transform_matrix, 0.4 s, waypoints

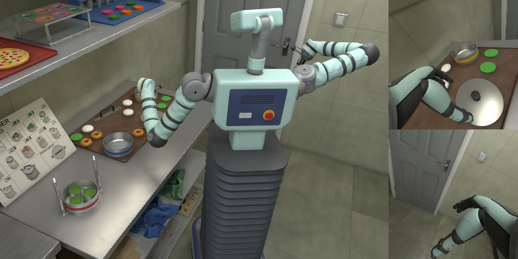R 458 -384 1169, 22 27 -94, 77 -63 0, 81, tips 13 -10 103, 18 89 104, 3 90 105. L 387 446 989, 16 -27 -95, -83 -56 2, 50, tips 13 3 104, 13 -81 105, 6 -37 62. Base. Camera -1141 365 1884, 81 -9 -57, -9 -100 4
right matrix: 0.597 0.773 0.216 0.458 0.725 -0.635 0.266 -0.384 0.343 -0.002 -0.939 1.169; gripper: 0.081; thumb: 0.013 -0.010 0.103; index: 0.018 0.089 0.104; middle: 0.003 0.090 0.105
left matrix: 0.538 -0.827 0.164 0.387 -0.781 -0.562 -0.272 0.446 0.317 0.019 -0.948 0.989; gripper: 0.050; thumb: 0.013 0.003 0.104; index: 0.013 -0.081 0.105; middle: 0.006 -0.037 0.062
base: 0.000 0.000 0.000

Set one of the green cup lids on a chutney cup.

right matrix: 0.597 0.773 0.216 0.458 0.726 -0.635 0.266 -0.384 0.343 -0.002 -0.939 1.168
left matrix: 0.568 -0.791 0.226 0.526 -0.736 -0.612 -0.291 0.394 0.368 -0.001 -0.930 0.977; index: 0.013 -0.082 0.105; middle: 0.006 -0.037 0.061
